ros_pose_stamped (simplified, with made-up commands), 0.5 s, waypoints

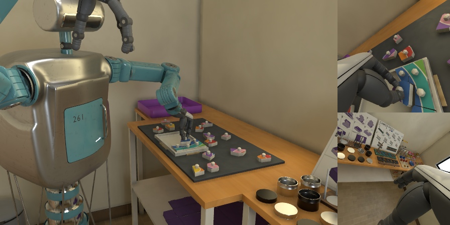R 467 -322 474, 0 0 -100, 100 0 0, 96, tips 15 -12 123, 21 106 124, 4 106 125. L 383 338 67, -1 1 -100, -27 -96 0, 2, tips 15 -35 124, 16 -58 125, 7 -45 63. Base. Camera 810 -779 496, -40 88 -26, 91 41 0
right_pose: {position: {x: 0.4671, y: -0.3221, z: 0.4745}, orientation: {x: -0.707, y: -0.708, z: 0.000, w: 0.000}}
right_gripper: {position: 0.0960}
right_thumb: {thumb_x: 0.0150, thumb_y: -0.0120, thumb_z: 0.1231}
right_index: {index_x: 0.0212, index_y: 0.1056, index_z: 0.1243}
right_middle: {middle_x: 0.0040, middle_y: 0.1063, middle_z: 0.1253}
left_pose: {position: {x: 0.3827, y: 0.3384, z: 0.0668}, orientation: {x: -0.991, y: 0.137, z: 0.003, w: 0.002}}
left_gripper: {position: 0.0020}
left_thumb: {thumb_x: 0.0151, thumb_y: -0.0346, thumb_z: 0.1244}
left_index: {index_x: 0.0159, index_y: -0.0583, index_z: 0.1254}
left_middle: {middle_x: 0.0066, middle_y: -0.0450, middle_z: 0.0627}
base: {forward: 0.0000, left: 0.0000, turn_left: 0.000}

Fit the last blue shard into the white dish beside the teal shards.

right_pose: {position: {x: 0.4672, y: -0.3221, z: 0.4744}, orientation: {x: -0.707, y: -0.707, z: 0.000, w: 0.000}}
left_pose: {position: {x: 0.3821, y: 0.3387, z: 0.0568}, orientation: {x: -0.992, y: 0.129, z: 0.006, w: 0.001}}
left_gripper: {position: 0.0000}
left_thumb: {thumb_x: 0.0161, thumb_y: -0.0435, thumb_z: 0.1218}
left_index: {index_x: 0.0171, index_y: -0.0503, index_z: 0.1227}
left_middle: {middle_x: 0.0066, middle_y: -0.0450, middle_z: 0.0626}
